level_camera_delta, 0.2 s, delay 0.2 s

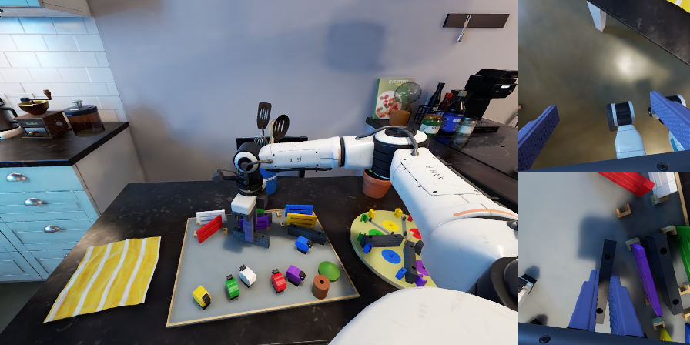R -23 482 443, 0 100 0, 34 0 94, 14. L -362 327 22, 0 100 0, 74 0 67, 128. Base. Head -42 31. Camera 527, 0 51 86, 100 0 0

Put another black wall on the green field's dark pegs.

R539449505499505500486 L500500500 B500500500
